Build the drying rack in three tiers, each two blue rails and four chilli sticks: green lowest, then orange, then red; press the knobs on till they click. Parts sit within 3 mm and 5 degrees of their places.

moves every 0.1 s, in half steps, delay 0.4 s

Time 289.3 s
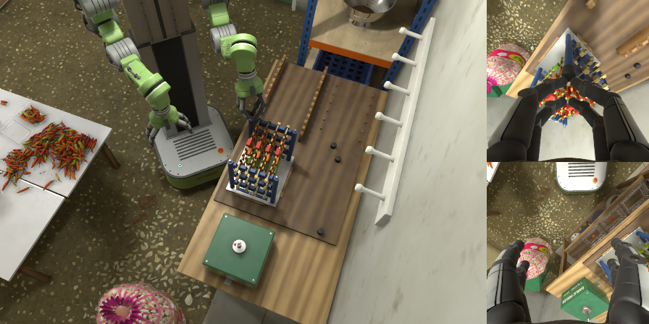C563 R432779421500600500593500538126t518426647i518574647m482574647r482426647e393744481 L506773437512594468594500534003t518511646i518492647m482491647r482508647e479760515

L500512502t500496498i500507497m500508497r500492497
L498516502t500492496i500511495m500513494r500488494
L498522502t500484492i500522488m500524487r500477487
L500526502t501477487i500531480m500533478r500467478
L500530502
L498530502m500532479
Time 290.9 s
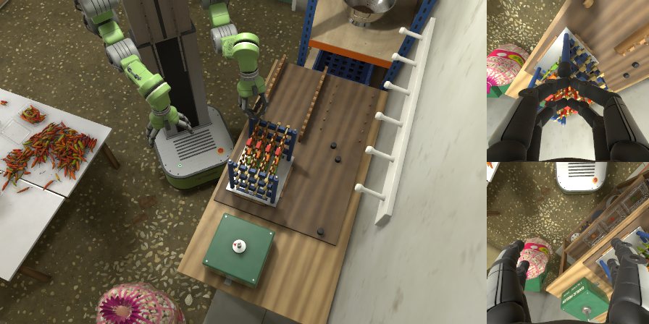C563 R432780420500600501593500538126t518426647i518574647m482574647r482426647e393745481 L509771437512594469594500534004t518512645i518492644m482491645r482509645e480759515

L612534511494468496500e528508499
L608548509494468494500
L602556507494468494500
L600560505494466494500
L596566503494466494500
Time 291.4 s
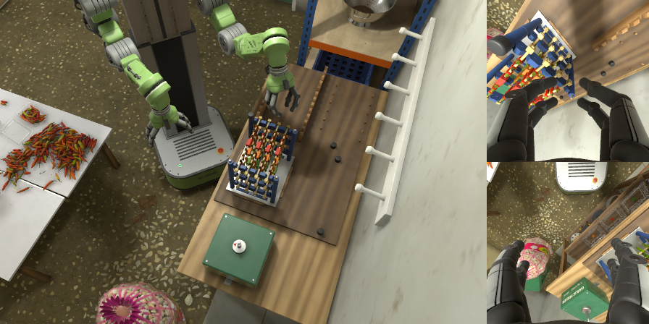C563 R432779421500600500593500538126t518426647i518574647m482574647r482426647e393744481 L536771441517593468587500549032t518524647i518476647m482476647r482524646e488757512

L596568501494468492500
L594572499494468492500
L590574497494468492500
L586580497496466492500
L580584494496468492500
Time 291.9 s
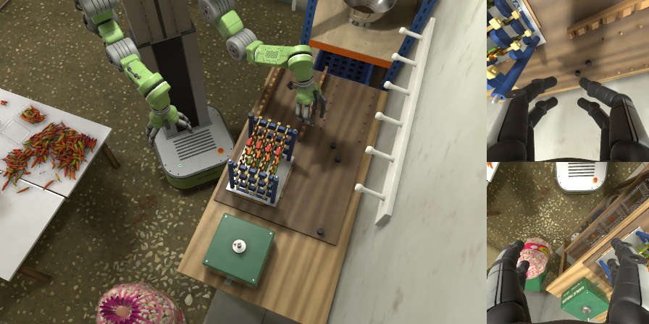C563 R432779421500600500593500538126t518426647i518574647m482574647r482426647e393744481 L565788442530591471569500573032t518524647i518476647m482476647r482524646e497763510

L566590496496468492500
L548592495496470494500
L526576497496480494500
L506554498498488494500
L496528498
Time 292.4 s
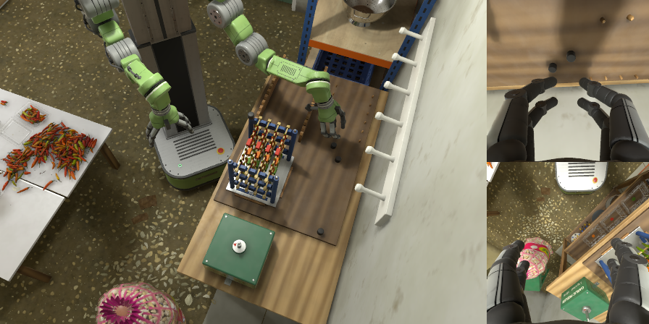C563 R432779421500600500593500538126t518426647i518574647m482574647r482426647e393744481 L588807441541589479547499588032t518524647i518476647m482476647r482524646e506764506

L494508500
hold
hold
hold
hold
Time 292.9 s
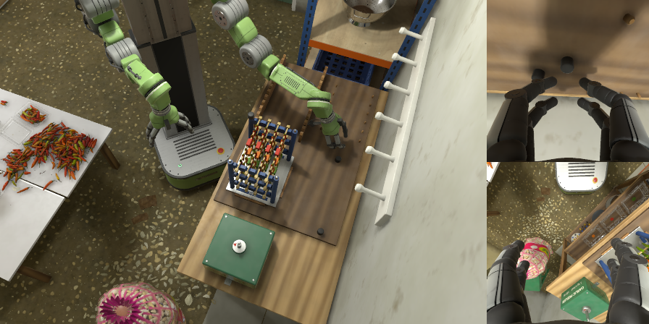C563 R432779421500600500593500538126t518426647i518574647m482574647r482426647e393744481 L596825440548587485531499595032t518524647i518476647m482476647r482524646e509763502

L498516498
L498534496
L498538498
L498532500
L498518502
hold
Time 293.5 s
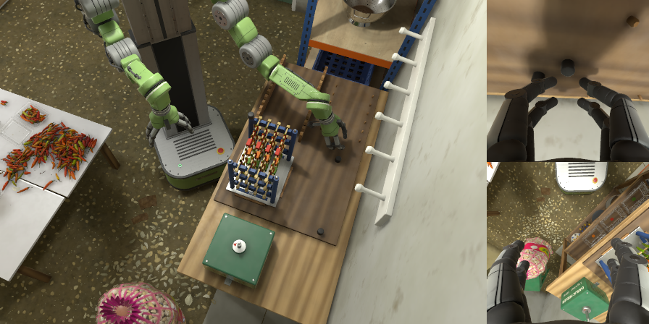C563 R432779421500600500593500538126t518426647i518574647m482574647r482426647e393744481 L596827440548586485531499595032t518524647i518476647m482476647r482524646e509763502

hold
hold
Lt500497500i500503500m500503500r500498500
Lt500494500i500506500m500505500r500492500
Lm500505500r500496500
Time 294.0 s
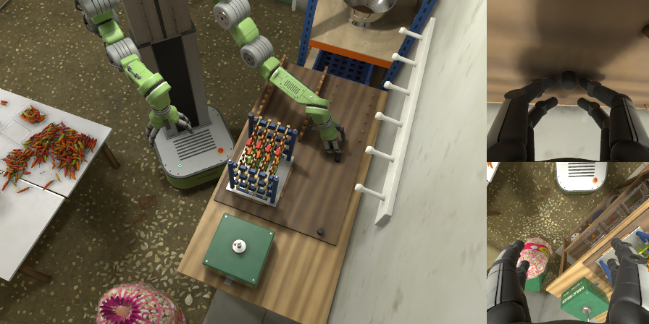C563 R432779421500600500593500538126t518426647i518574647m482574647r482426647e393744481 L596834440548586485531500595033t518524647i518475647m482476647r482524646e510762501

Lt500494500i500506499m500505500r500495500
L498500502500500500500t500495500i500507499m500505500r500495500
Lm500505500
Lt500498499i500504499m500502499r500499499
Lt500495498i500509497m500506498r500495498
L498496502t500493497i500512496m500508497r500493497
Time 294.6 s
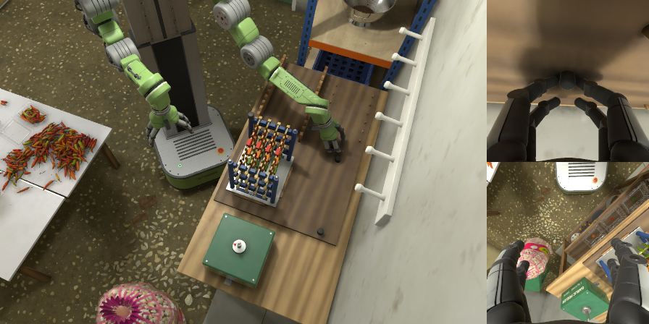C563 R432779421500600500593500538126t518426647i518574647m482574647r482426647e393744481 L596834440548586485531500595023t518518647i518479647m482481647r482519646e510762501

L498474502500502500500m500507497
L496446500500506500500i500510497m500504499
L480420495500514500500t500495499i500506499m500498501r500502501
L464402489500522500500t500495498i500507498m500498501r500502501
L449396482500526500500t500494498i500508498m500499500r500501501
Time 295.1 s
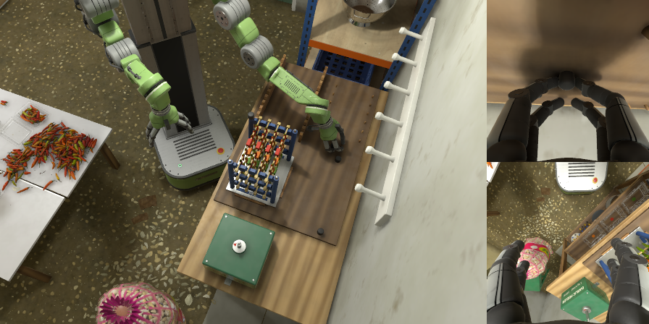C563 R432779421500600500593500538126t518426647i518574647m482574647r482426647e393744481 L595834440548587485531500595019t518516647i518480647m482487645r482513645e510762501

L441396478500528500500t500493497i500510496m500502499r500498499
L435400476500528500500i500511497m500503499r500497499
L433402476500528500500t500493497i500512496r500497499
L433404476502528500500
L431402474502526502500
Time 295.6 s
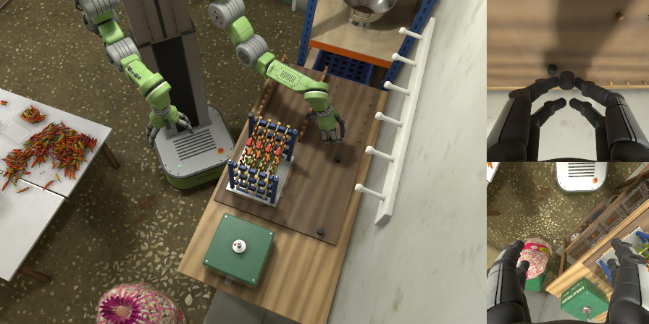C563 R432779421500600500593500538126t518426647i518574647m482574647r482426647e393744481 L589813437545586478545500589018t518515647i518481647m482490644r482510644e505764505

L427404474500526502500
L425410474500528500500
L415428473500528500500
L411446471500526502500
L425472476502520502500
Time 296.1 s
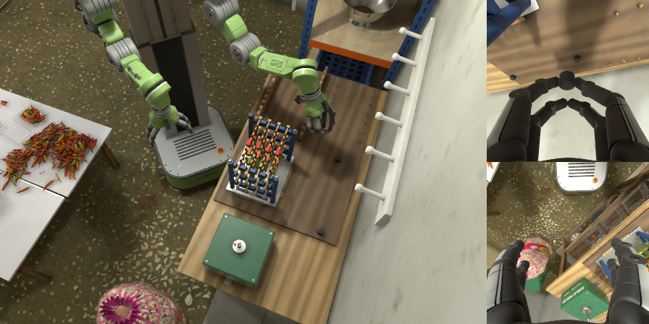C563 R432779421500600500593500538126t518426647i518574647m482574647r482426647e393744481 L571786431538586467566499575018t518515646i518481647m482493644r482508644e500762505

L447492482500514502500
L472500493t500494498i500509497m500499500r500501500
L492500500500502500500t500496499i500506498m500496501r500504501
hold
hold
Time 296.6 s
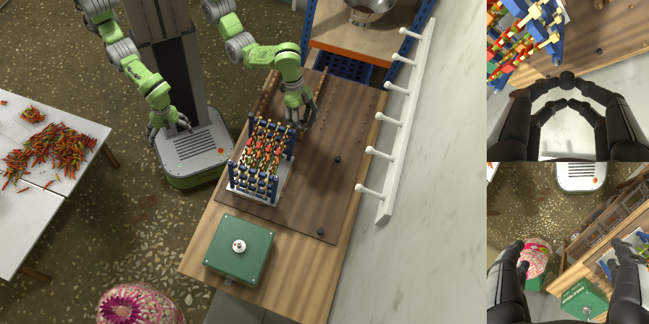C563 R432779421500600500593500538126t518426647i518574647m482574647r482426647e393744481 L549770424530587460582499558018t518515646i518481647m482493644r482508644e495759502

L500510502
L502520500
L502522500
L500516502
L500514502
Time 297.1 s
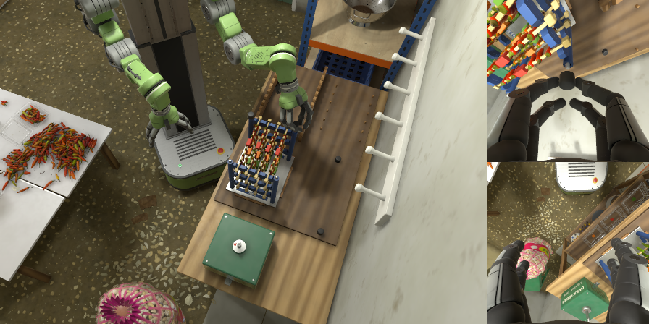C563 R432779421500600500593500538126t518426647i518574647m482574647r482426647e393744481 L546770422528587459583500555019t518516647i518481647m482489644r482511644e494759502

L498512502
L498508502
hold
hold
hold
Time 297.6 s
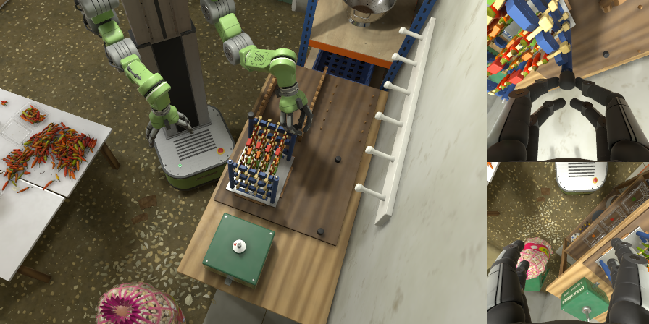C563 R432779421500600500593500538126t518426647i518574647m482574647r482426647e393744481 L547775422528587459583500555019t518516647i518481646m482489644r482511644e493761504

L498496502t500498499i500503499
Lt500501500i500501500
L498496502i500499500m500499500r500501500
L498492502t500501500i500498500m500498500r500502500
L496480502t500502500i500498500m500497500r500503500
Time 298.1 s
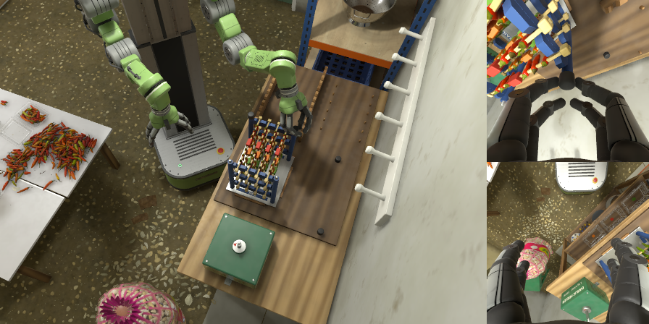C563 R432779421500600500593500538126t518426647i518574647m482574647r482426647e393744481 L547777422528587459583500555019t518516647i518481646m482489644r482511644e493762504

L494472502t500503500i500497500m500496500r500504500
L494478500t500507500i500495500m500491501r500508501
Lt500505500i500497500m500491502r500508502
Li500499500r500507502
L500498502i500501500m500496501
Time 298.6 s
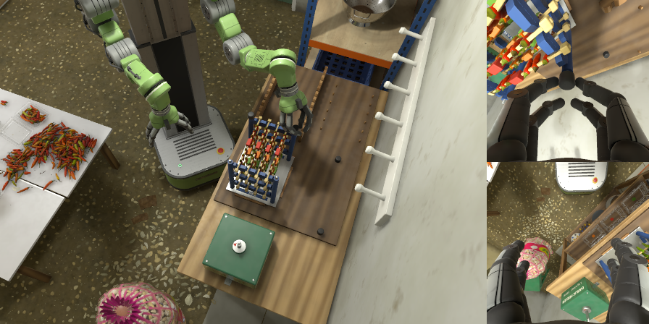C563 R432779421500600500593500538126t518426647i518574647m482574647r482426647e393744481 L546775422528587459583499555022t518517647i518479647m482488644r482513644e493761503

hold
Lm500498500r500502500
Lt500494500i500505500m500504500r500495500
Li500505500r500495500
Lt500494500i500505500r500495500
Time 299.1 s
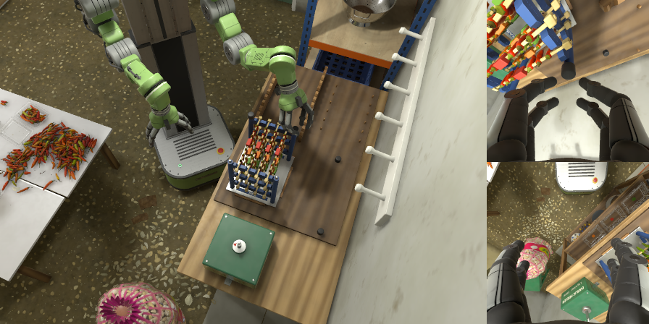C563 R432779421500600500593500538126t518426647i518574647m482574647r482426647e393744481 L546772422528587459583500555032t518524647i518476647m482477646r482523647e494760503

Lt500494500i500505500m500504500r500495500
Lt500494500i500505500m500504500r500495500
Lt500494500i500505500m500504500r500495500
Lt500494500i500506500m500504500r500495500
Lt500494500i500506500m500504500r500495500
Lt500494500i500506500m500504500r500495500
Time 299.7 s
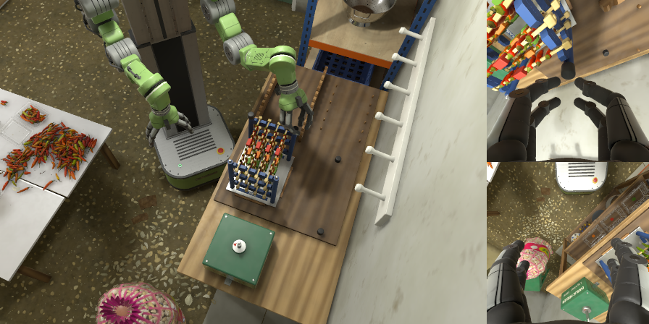C563 R432779421500600500593500538126t518426647i518574647m482574647r482426647e393744481 L546772422528587459583500555019t518516647i518482647m482481646r482518647e494760503

Li500506500m500505500r500495500
L498502502i500506500m500505500r500495500
L498508502m500505500r500495500
L498514502m500505500
L500520504t500497499i500503499m500501500
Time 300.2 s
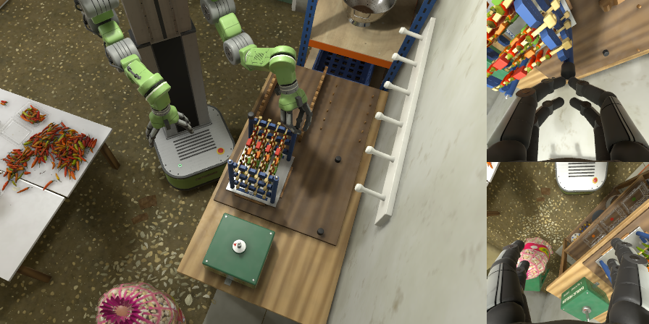C563 R432779421500600500593500538126t518426647i518574647m482574647r482426647e393744481 L546772422528587459583500555002t518507647i518489647m482487646r482511647e494760503

L500526504t500490495i500513494m500511495r500488494
L500532502t501485492i500522489m500519490r500480489
L502534502t501478487i500532480m500529482r500471481
Lt501478487i500533480m500530481r500470480
hold
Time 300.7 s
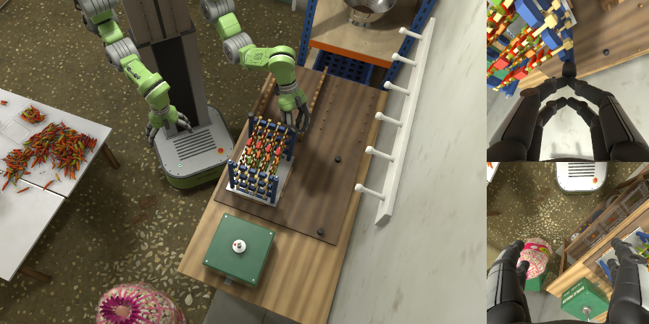C563 R432779421500600500593500538126t518426647i518574647m482574647r482426647e393744481 L546772422528586458583500555000t518506648i518493648m482492647r482506647e493760503

hold
L504510506t501482489i500529483m500525484r500474483
L504490506t501497496i500511493m500509493r500492493
L502472504t500515500i500490500m500489500r500513500
L500458504t500520501i500482501m500482501r500521501
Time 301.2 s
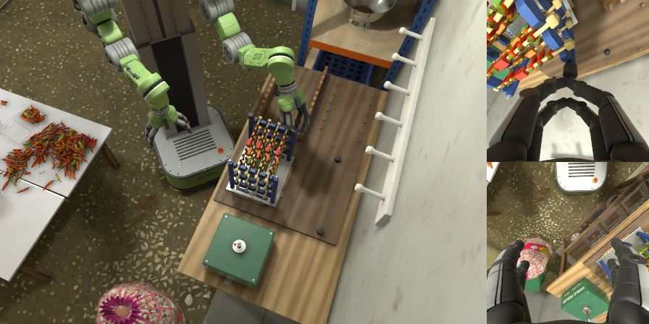C563 R431779421500600500593500538126t518426647i518574647m482574647r482426647e393745481 L545773422529586457583500555000t518503646i518493646m482494646r482504646e493761503

L496472506
L496488504
hold
hold
hold
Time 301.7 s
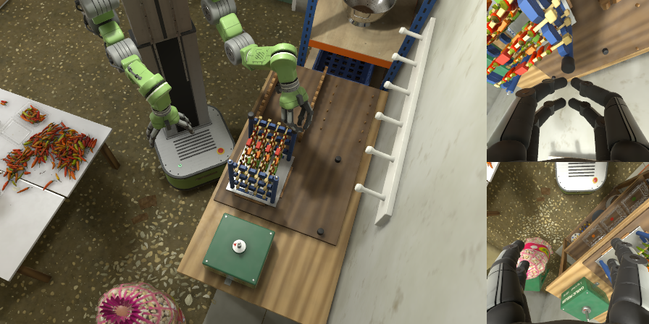C563 R433780420500600500593500538126t518426647i518574647m482574647r482426647e393744481 L546769422528587459583500556004t518511645i518491645m482490644r482509645e495758501

hold
B503498495
B512492482
B523484464
B533477449
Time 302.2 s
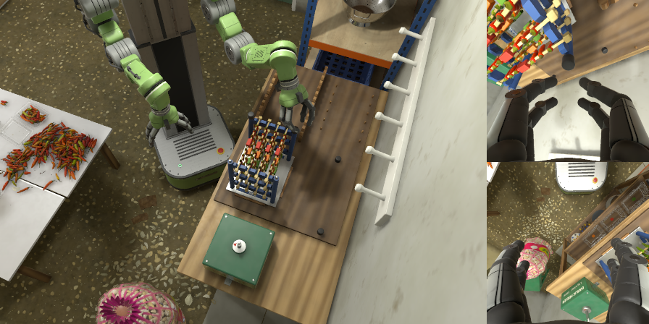C563 R432779421500600500593500538126t518426647i518574647m482574647r482426647e393744481 L546767422528587459583500555032t518524647i518476647m482476646r482525647e495758501

B537474442
B536475444
B530479453
B520486469
hold
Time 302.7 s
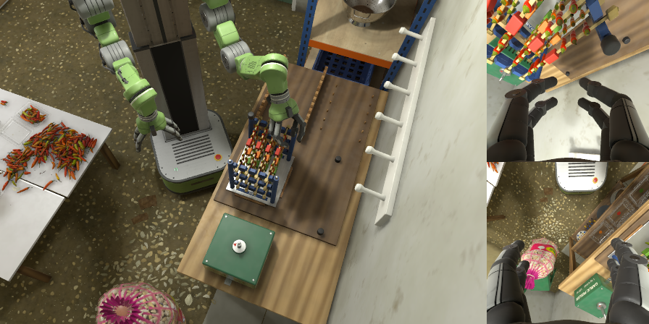C563 R419779412500600500596501529126t518426647i518574647m482574647r482426647e385745473 L533766402524586455588500547032t518524647i518476647m482476646r482525647e489758483

hold
hold
hold
hold
hold
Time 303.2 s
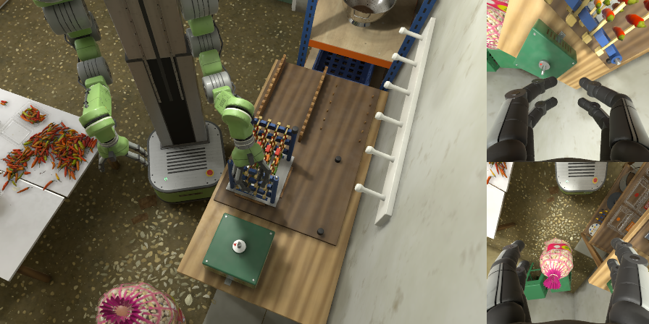C563 R395780394501600501599499514126t518426647i518574647m482574647r482426647e372744464 L505767368518587454594499534032t518524647i518476647m482476646r482525647e476758458

hold
hold
L500494512
hold
L506500504
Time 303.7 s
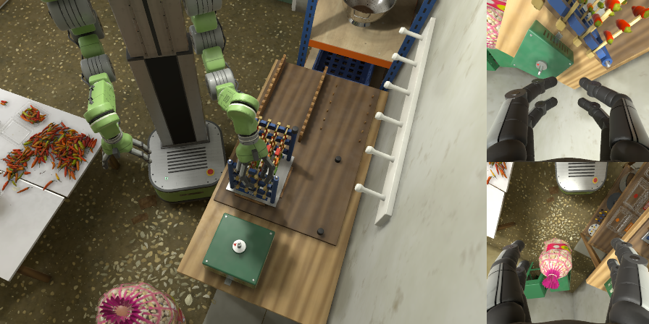C563 R397780395500600501599500515126t518426647i518574647m482574647r482426647e373744463 L508767369517587453594500534032t518524647i518476647m482476646r482525647e477758458

L522502511
L541504525
L565510546
L586516563
L594522569
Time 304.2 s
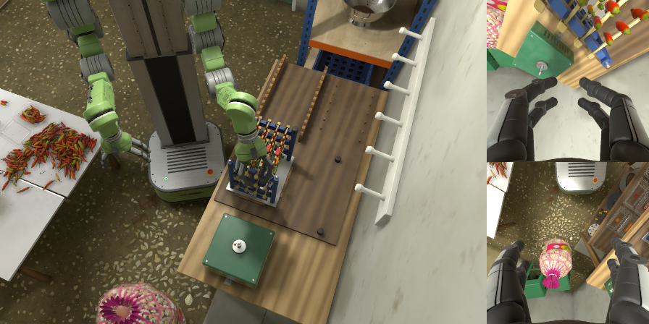C563 R397779396500600500599500515126t518426647i518574647m482574647r482426647e373744463 L508767371517587453594500534032t518524647i518476647m482476646r482525647e477758459

L598524567
L596530565
L594534563
L590538563502490500500
L588540563502480500500
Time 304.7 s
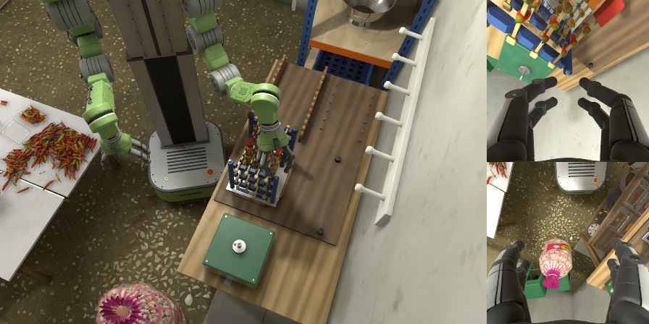C563 R397779396500600500599500515126t518426647i518574647m482574647r482426647e373744463 L527771383517587453594500534032t518524647i518476647m482476646r482525647e483760466

L588542563502466500500
L588546559504454500500
L588550555504450500500
L588554553504448500500
L587558549504446502500
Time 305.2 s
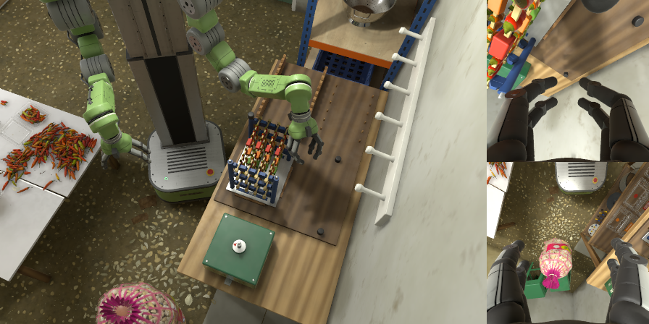C563 R397779396500600500599500515126t518426647i518574647m482574647r482426647e373744463 L554781399519587455592501540032t518524647i518476647m482476646r482525647e491763473

L583562544502448502500
L581570542502448500500
L573578540502448500500
L557586530502450502500
L539588521502454502500
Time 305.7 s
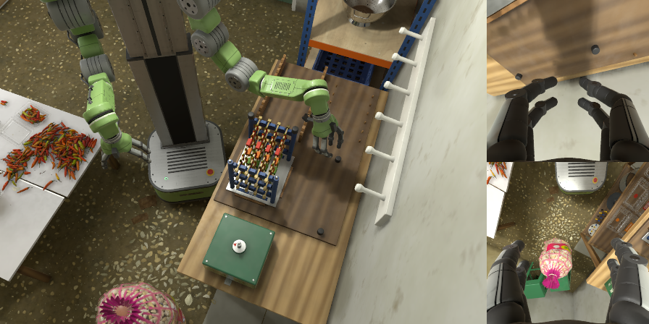C563 R397779396500600500599500515126t518426647i518574647m482574647r482426647e373744463 L579796414534589470565500576032t518524647i518476647m482476646r482525647e497764474

L520572511500466500500
L504550502500480498500
L498522500
L496504500
hold
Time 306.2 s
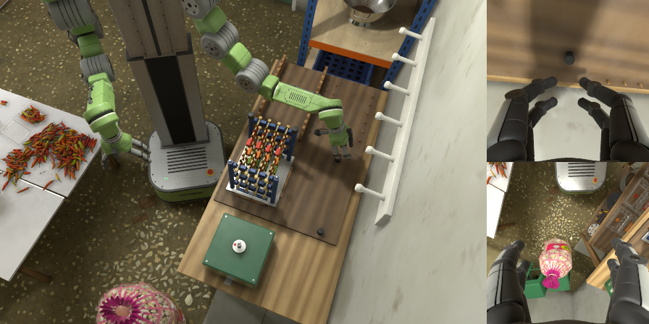C563 R397779396500600500599500515126t518426647i518574647m482574647r482426647e373744463 L598818424541591490524500597032t518524647i518476647m482476646r482525647e506761471

hold
hold
hold
L498496500
L496496498
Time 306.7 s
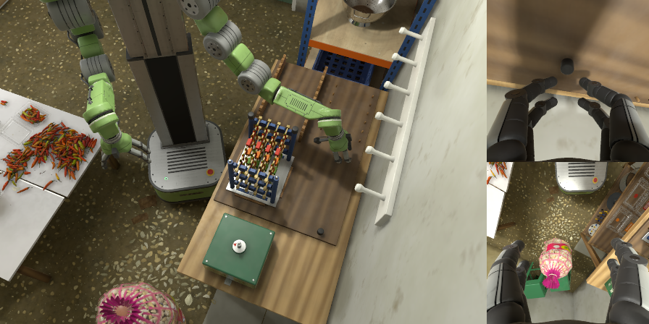C563 R397779396500600500599500515126t518426647i518574647m482574647r482426647e373744463 L599826425542591494515500599032t518524647i518476647m482476646r482525647e507761470

hold
hold
L498500502
L498516502
L498532502
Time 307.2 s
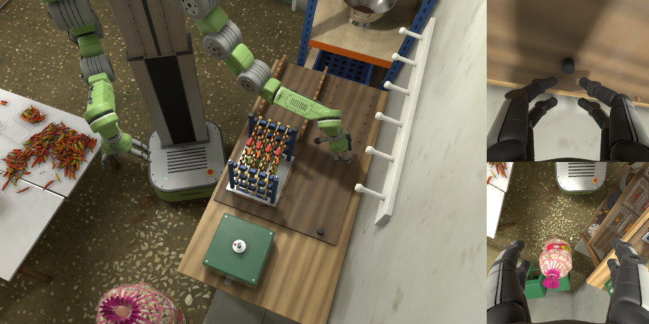C563 R397779396500600500599500515126t518426647i518574647m482574647r482426647e373744463 L599825424542591494515500599032t518524647i518476647m482476646r482525647e507761469

L498538502
L498532502
L498518502
hold
hold
Li500499500
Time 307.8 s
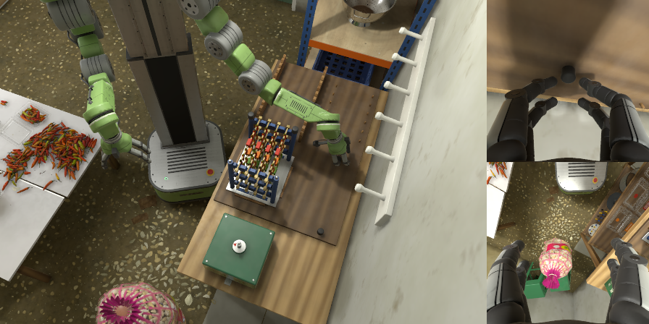C563 R397779396500600500599500515126t518426647i518574647m482574647r482426647e373744463 L599831424542591494515500599032t518524647i518476647m482476646r482525647e508761469

hold
Lt500494500i500505500m500505500r500495500
Lm500510500r500490500
Lt500494500i500505500m500506500r500495500
Lt500495500i500506500m500505500r500495500
Li500506500m500503500r500496500
Lt500497499i500506498m500504499r500495499
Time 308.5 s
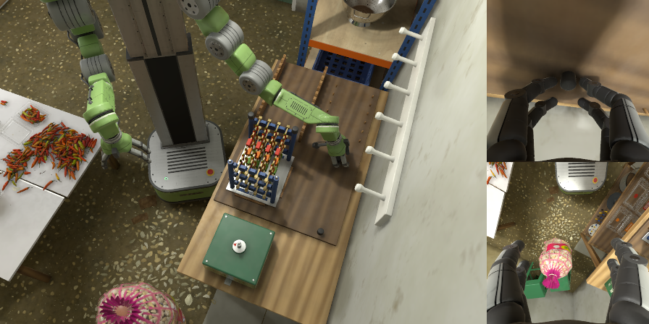C563 R397779396500600500599500515126t518426647i518574647m482574647r482426647e373744463 L599834424542591494515500599031t518523647i518476647m482476646r482524647e509760469

Lt500494497i500510496m500508497r500492497
hold
L498484502500502500500t500493497r500495498
L498458502500504500500t500495499i500506499m500500501r500500501
L492426500500512500500
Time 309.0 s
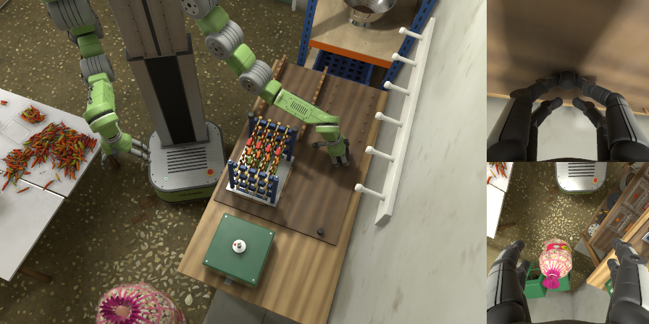C563 R397779396500600500599500515126t518426647i518574647m482574647r482426647e373744463 L599834424542591494515500599020t518517647i518481648m482484646r482516647e509760469

L480400495500522500500i500506498
L466386489500530500500t500495498i500508497r500499499
L450386485500532502500t500494498i500509497m500502499r500498499
L435394478500532502500t500493498i500510497m500503499r500497499
L421406470500534500500t500492497i500511496m500504498r500497499
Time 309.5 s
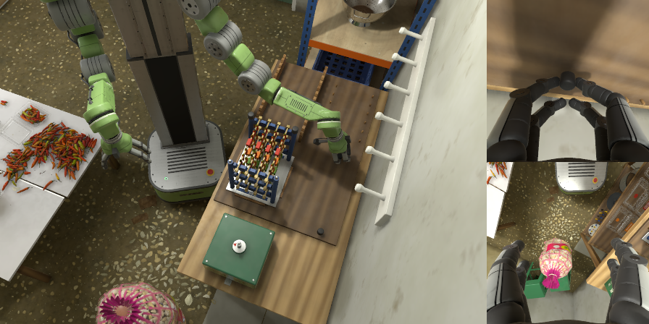C563 R397779396500600500599500515126t518426647i518574647m482574647r482426647e373744463 L598826424542591492519500598019t518516647i518481647m482490645r482510645e507761470

L411416467500534500500i500512496r500497499
L403426465502532502500
L399432463502532502500
L395438463500534502500
L393444465500534502500
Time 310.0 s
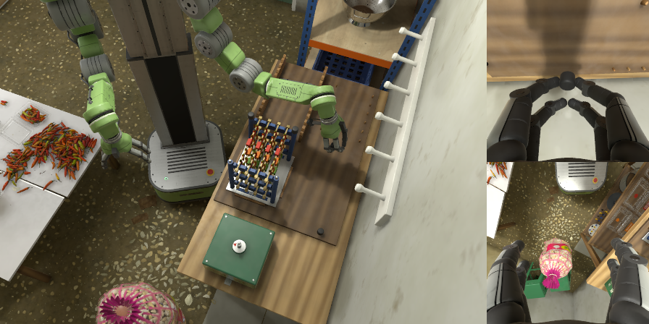C563 R397779396500600500599500515126t518426647i518574647m482574647r482426647e373744463 L584797418538590480547500588018t518516647i518482647m482492644r482508644e499763473

L391450465500534502500
L385454463500534502500
L383460464500534502500
L381468466500534502500
L381476468500532502500
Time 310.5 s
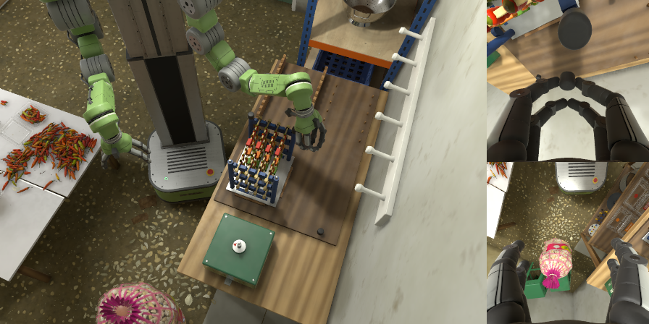C563 R397779396500600500599500515126t518426647i518574647m482574647r482426647e373744463 L556779408530590470572500570018t518516647i518482647m482493644r482507644e489762473

L379482470500532500500
L375488470500534500500
L377496472500530502500
L379500476500522502500
L397504481500512502500
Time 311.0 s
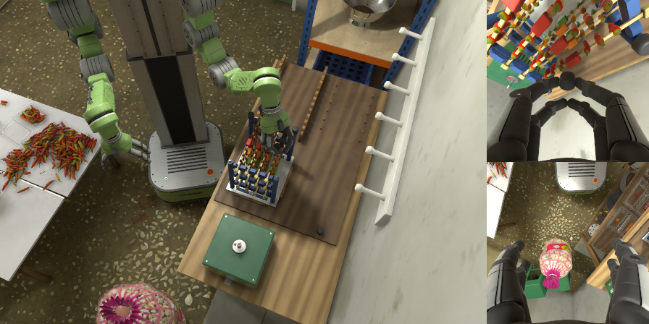C563 R397779396500600500599500515126t518426647i518574647m482574647r482426647e373744463 L525770399519590462589500545018t518516647i518482647m482493644r482507644e479760473

L424508488
L454508493500502502500t500494498i500510497m500501500r500500499
R500498502 L480504497i500509497m500499500r500501500
Lt500496499i500507498m500497501r500503501
hold
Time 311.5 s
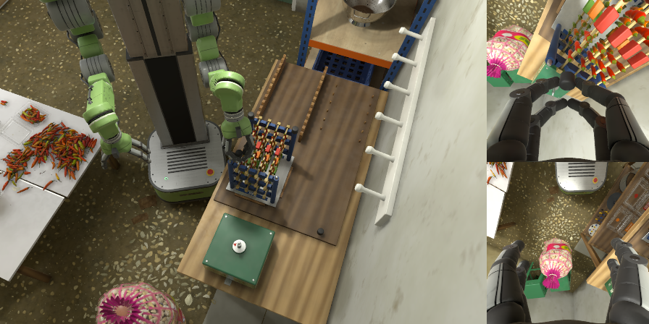C563 R397779396500600500599500515126t518426647i518574647m482574647r482426647e373744463 L495768392511590459597499525018t518516647i518482647m482493644r482507644e470761475

hold
hold
L500498504
hold
hold
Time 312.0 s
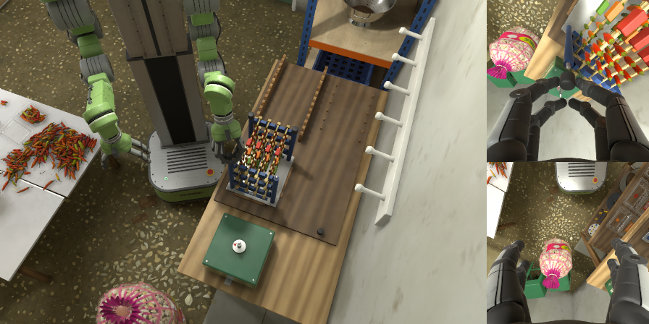C563 R397779396500600500599500515126t518426647i518574647m482574647r482426647e373744463 L487770391510591459597500523019t518516647i518482647m482491644r482509644e468762475

hold
L500512504e498502506
L500524504e498508514
L500524502
L500518502
L500516502
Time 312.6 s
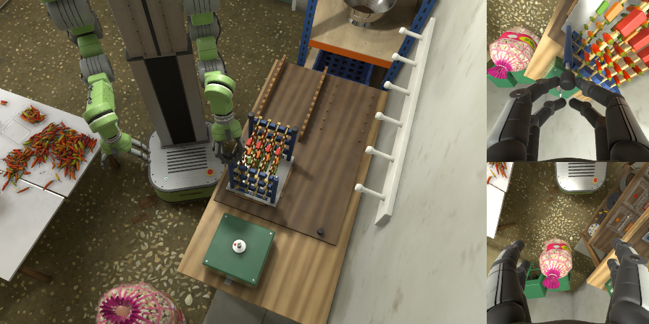C563 R397779396500600500599500515126t518426647i518574647m482574647r482426647e373744463 L487770391510591459597500523019t518517647i518482647m482490644r482510645e468762475

L500512502
L500508502
L500502502
hold
hold
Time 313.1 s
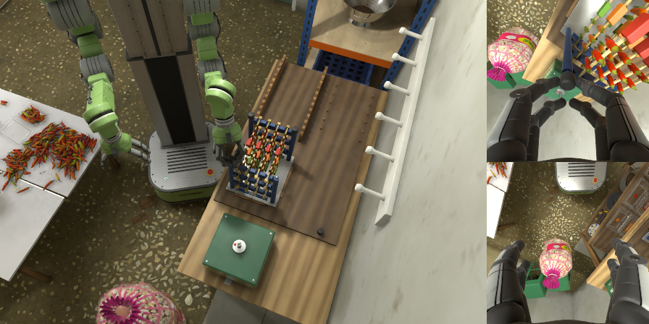C563 R397779396500600500599500515126t518426647i518574647m482574647r482426647e373744463 L487776391510591459597500523019t518516647i518482647m482490644r482510645e468764478

Lt500498499i500503499
L500496502t500501500i500501500
Li500499500m500499500r500501500
L500494502t500502500i500499500m500498500r500502500
L498486502t500502500i500498500m500497500r500503500
